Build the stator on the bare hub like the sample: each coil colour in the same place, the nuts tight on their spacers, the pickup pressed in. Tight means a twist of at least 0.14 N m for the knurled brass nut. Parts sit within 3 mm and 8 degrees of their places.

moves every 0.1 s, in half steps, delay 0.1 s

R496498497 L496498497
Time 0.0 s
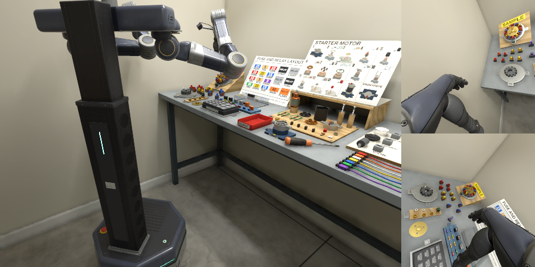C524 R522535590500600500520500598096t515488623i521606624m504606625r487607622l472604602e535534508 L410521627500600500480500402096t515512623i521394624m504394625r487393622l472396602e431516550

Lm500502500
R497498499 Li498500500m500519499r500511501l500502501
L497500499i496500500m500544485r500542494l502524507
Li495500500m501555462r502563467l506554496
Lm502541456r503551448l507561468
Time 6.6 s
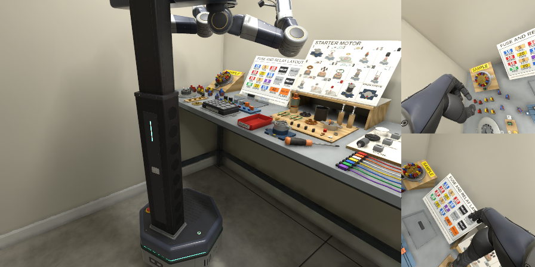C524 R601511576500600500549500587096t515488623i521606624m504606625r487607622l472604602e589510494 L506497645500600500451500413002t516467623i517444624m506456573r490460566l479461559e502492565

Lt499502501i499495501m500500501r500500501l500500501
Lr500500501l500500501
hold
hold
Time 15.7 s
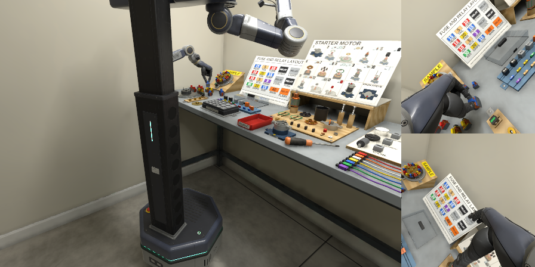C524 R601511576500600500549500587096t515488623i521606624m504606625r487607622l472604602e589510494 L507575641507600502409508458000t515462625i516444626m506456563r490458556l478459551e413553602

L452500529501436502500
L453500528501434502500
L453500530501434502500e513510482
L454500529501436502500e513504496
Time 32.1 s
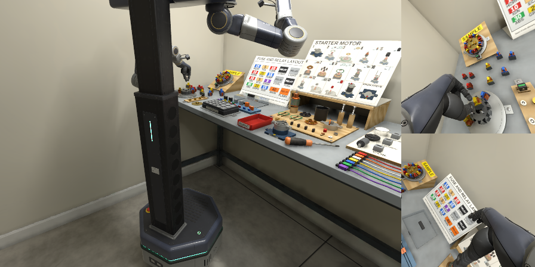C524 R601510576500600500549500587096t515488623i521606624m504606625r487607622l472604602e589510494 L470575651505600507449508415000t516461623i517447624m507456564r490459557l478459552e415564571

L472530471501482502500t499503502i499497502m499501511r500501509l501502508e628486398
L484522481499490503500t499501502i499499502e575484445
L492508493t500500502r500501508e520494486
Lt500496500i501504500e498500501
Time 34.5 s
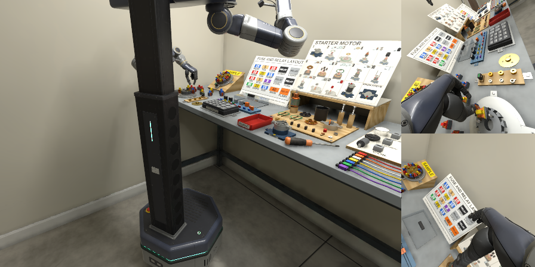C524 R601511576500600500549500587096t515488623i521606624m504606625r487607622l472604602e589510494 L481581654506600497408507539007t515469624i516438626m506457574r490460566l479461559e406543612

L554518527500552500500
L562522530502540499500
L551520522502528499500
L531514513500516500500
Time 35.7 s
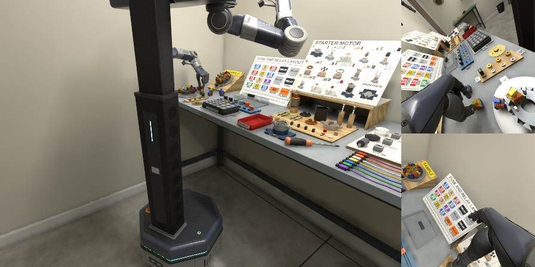C524 R601511576500600500549500587096t515488623i521606624m504606625r487607622l472604602e589510494 L498590662505600495436507576007t515469624i516438626m506457574r490460566l479461559e435528628

L499518498
L497504499
hold
L496498497t500496500i500505500
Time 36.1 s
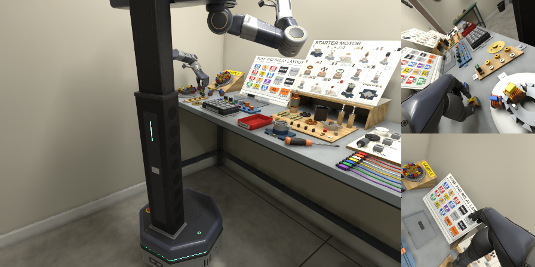C524 R601511576500600500549500587096t515488623i521606624m504606625r487607622l472604602e589510494 L498594661505600495436507576007t515469624i516438626m506457574r490460566l479461559e437529628

Lt500495500i500506500
Lt500495500i501506500
Lt500495500i501506500
Lt500495500i501505500
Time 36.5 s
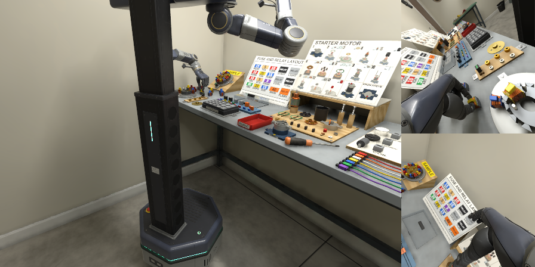C524 R601511576500600500549500587096t515488623i521606624m504606625r487607622l472604602e589510494 L498594661505600495436507576000t515465625i516443626m506457574r490460566l479461559e437529628

Lt500496499i500505498
Lt501492497i501509496m500500497r500500497l500499498
Li501510496l501500497
L498496496t501489497i502511497m500500497r500500497l501499497
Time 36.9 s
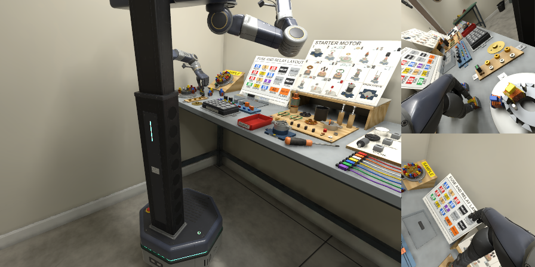C524 R601511576500600500549500587096t515488623i521606624m504606625r487607622l472604602e589510494 L498594661505600495436507576000t515464625i516445626m506457573r490460565l478461559e437529628

L498482496m500500497r500500497l501499498
L497464499m500500497l500500498e487488509
L496436500m500500497r500500497l500500498
L490418494500496500500m501500497r500500497l500500498
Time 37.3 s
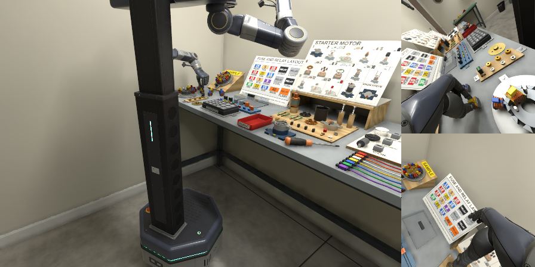C524 R601511576500600500549500587096t515488623i521606624m504606625r487607622l472604602e589510494 L498591661505600495436507576000t515463625i516445626m506456569r490460561l479460556e435528629

L464430482500486500500
L436452470500476500500t502490497m500500497r500499497l500499498
L415476460497468499500
L408492454497464499500e398554430
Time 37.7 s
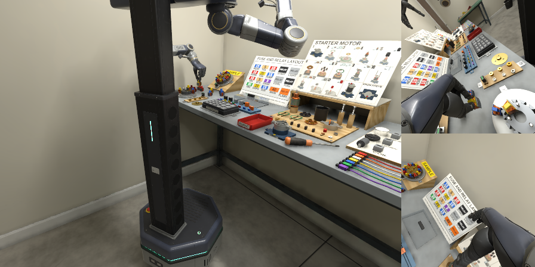C524 R601511576500600500549500587096t515488623i521606624m504606625r487607622l472604602e589510494 L491576658505600496428506569000t515463625i516445626m507456566r491460558l479460553e419531626

L407498453500462500500m500499498r499499499l500499498e407552417
L410500453500464500500e425552408
L428516462499470498500e454546416
L449534474498480501500r500498499
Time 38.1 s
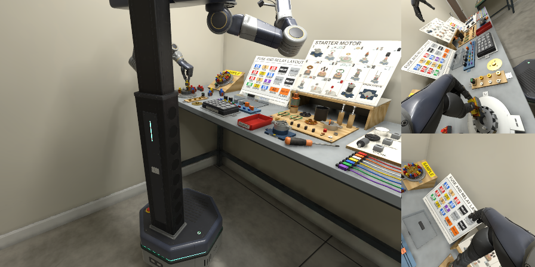C524 R601511576500600500549500587096t515488623i521606624m504606625r487607622l472604602e589510494 L471575648506600498411507546000t515463625i517445626m506456563r490458556l478458551e399544608

L473538487498490501500
L491534496
L497522499
hold
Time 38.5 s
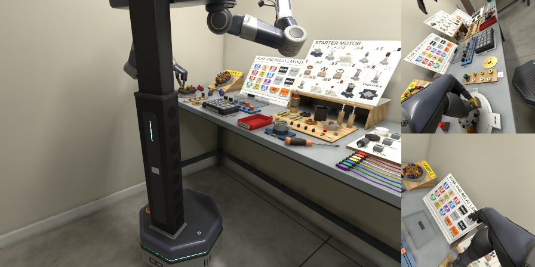C524 R601511576500600500549500587096t515488623i521606624m504606625r487607622l472604602e589510494 L464583645507600498407507537000t515463625i517445626m506455563r490457556l478458550e396550597

hold
hold
hold
hold
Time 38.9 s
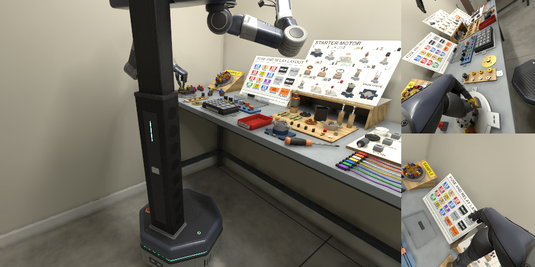C524 R601511576500600500549500587096t515488623i521606624m504606625r487607622l472604602e589510494 L464584645507600498407507537000t515463625i517445626m506455563r490457556l478458550e396550597

L500498500
hold
hold
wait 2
L499502498500498500500
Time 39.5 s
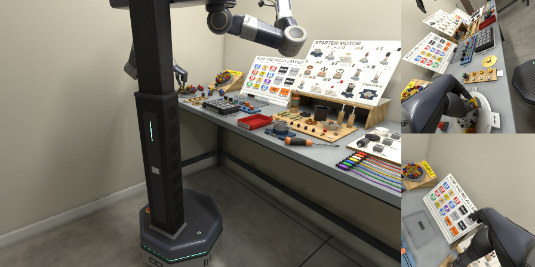C524 R601511576500600500549500587096t515488623i521606624m504606625r487607622l472604602e589510494 L464584645507600498407507537000t515463625i517445626m506455563r490457556l478458550e396550597

L499504498
L499504498500498500500
L499504498
L499504498
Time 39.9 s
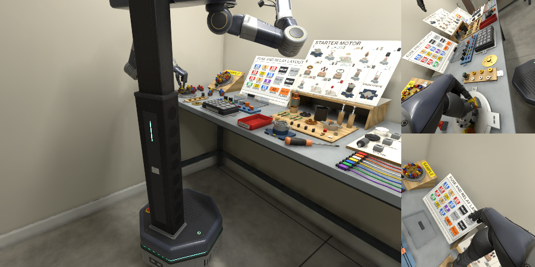C524 R601511576500600500549500587096t515488623i521606624m504606625r487607622l472604602e589510494 L464585645507600498407507536000t515463625i517445626m506455563r490457556l478458550e397550597

L499506498
L499508498
L497510499
L497510499
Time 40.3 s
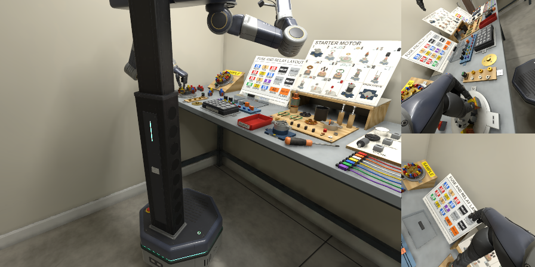C524 R601511576500600500549500587096t515488623i521606624m504606625r487607622l472604602e589510494 L464587645507600498407507536000t515463625i517445626m506455563r490457556l478458550e397551596

L499510498
L499510498
L499510498t503490496
L499508498
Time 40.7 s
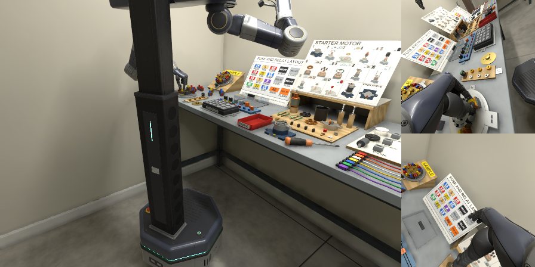C524 R601511576500600500549500587096t515488623i521606624m504606625r487607622l472604602e589510494 L464589645507600498407507535000t515463625i517445626m506455563r490457556l478458550e397551595

L498506496
hold
L497500499
hold
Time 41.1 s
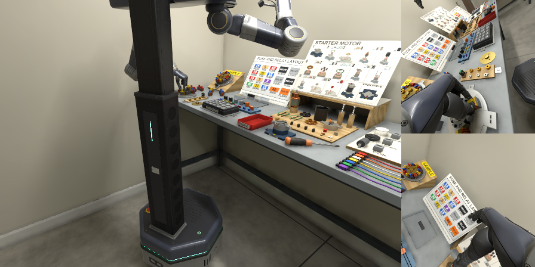C524 R601511576500600500549500587096t515488623i521606624m504606625r487607622l472604602e589510494 L464591645507600498407507536000t516463624i517445626m506455563r490457556l478458550e398552595

Lt502491498i501509497
Lt501496499i501504499
Lt500501500i500499500
Lt500502500i500498500
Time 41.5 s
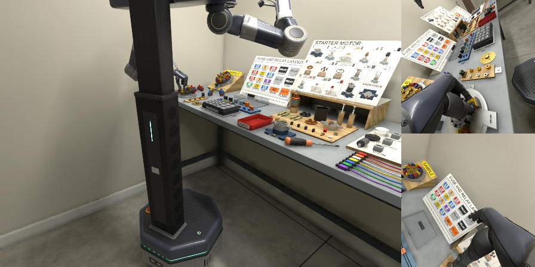C524 R601511576500600500549500587096t515488623i521606624m504606625r487607622l472604602e589510494 L464591645507600498407507536000t516464625i517445627m506455563r490457556l478458550e398552595

Lt500503500i499497500
Lt500503500i499496500
hold
Lt500499500i500497500m500499503r500502504l500502504
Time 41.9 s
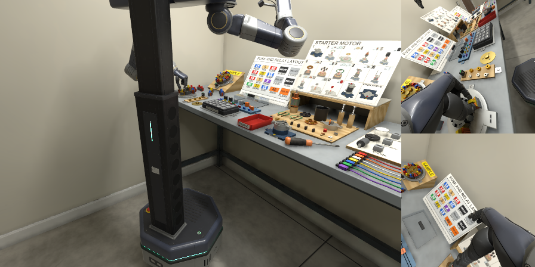C524 R601511576500600500549500587096t515488623i521606624m504606625r487607622l472604602e589510494 L464591645507600498407507536003t516467625i516442626m506455563r490457556l478458550e398552595

Li500499499m500501504l500501503
Lm500501508r500502507l501502506
Lm500500505r500500504l501501503
L499486498t499503500i499498500m500499504r500500504l500500502
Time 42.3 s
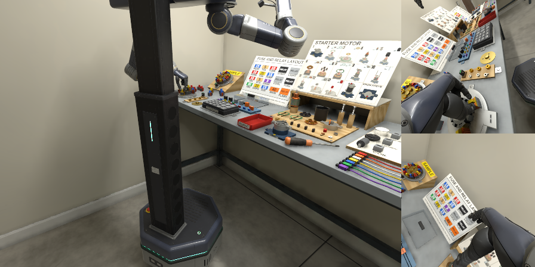C524 R601511576500600500549500587096t515488623i521606624m504606625r487607622l472604602e589510494 L464591645507600498407507536003t516466625i516440626m506456569r490459561l479460555e398552595

L499470498m500500502l500500502
L500458504500486500500m500500502r500500502
L504456512500466500500m500500502r500500502
L509468518500448500500l500500502e500512473
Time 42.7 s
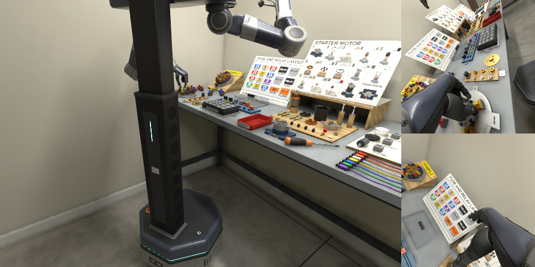C524 R601511576500600500549500587096t515488623i521606624m504606625r487607622l472604602e589510494 L465584646507600498404507528007t515469625i515438626m506456572r490459564l478461558e397551595

L510488520500438500500m500500502r500501501e507520461
L511498521500434500500m500501501
L512498523502432499500
L510498524502432499500
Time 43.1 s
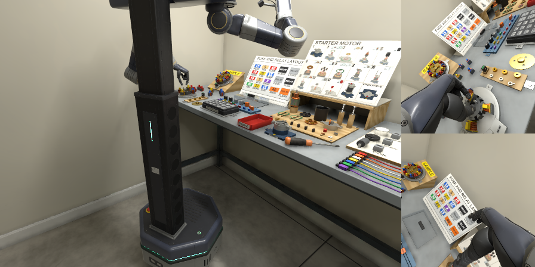C524 R601511576500600500549500587096t515488623i521606624m504606625r487607622l472604602e589510494 L467581651507600501402507481007t515469625i515438626m507456574r490460566l478461559e399555588

L512500523500434500500
L512500523500432500500
L512498523500432500500
L512498523500434500500
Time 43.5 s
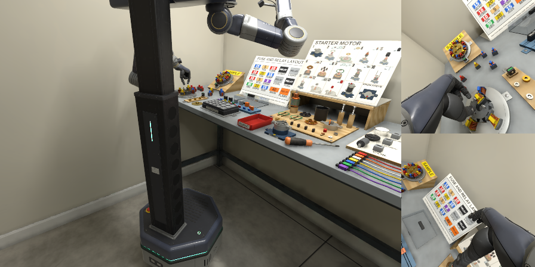C524 R601511576500600500549500587096t515488623i521606624m504606625r487607622l472604602e589510494 L470581657505600504425507434007t515469625i515438626m507457574r490460566l478461560e408561579

L512500523501432502500
L510500524501432502500e515498521
L510500524500432500500e511492539
L510500524502432499500e514488555
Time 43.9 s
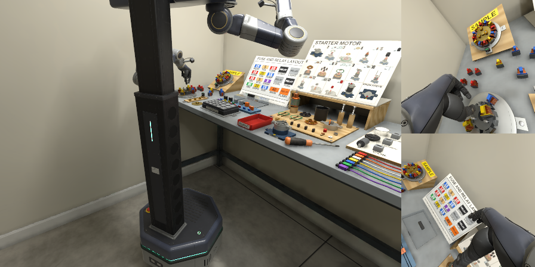C524 R601511576500600500549500587096t515488623i521606624m504606625r487607622l472604602e589510494 L472581661502600506461506408007t515469625i515438626m507457574r490460566l478461560e413562580

L510500524503432501500
L512502530500432500500
L517504534500434500500
L524510548500440500500
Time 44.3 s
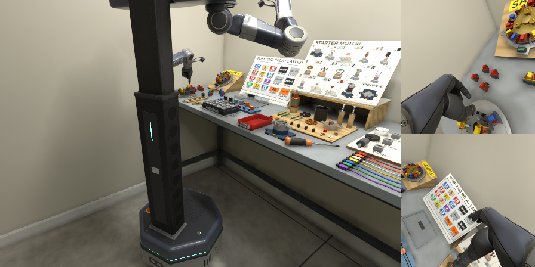C524 R601511576500600500549500587096t515488623i521606624m504606625r487607622l472604602e589510494 L475582667499600507512507401007t515469625i515438626m507457574r490460566l478461560e418558594

L531518563502446499500
L529518557502458499500
L521514541502472499500
L509508522500486500500
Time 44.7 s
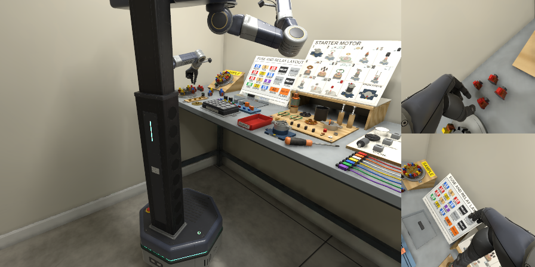C524 R601511576500600500549500587096t515488623i521606624m504606625r487607622l472604602e589510494 L482585681496600506552507415007t515469625i515438626m507457574r490460566l478461560e432550610

hold
hold
hold
hold
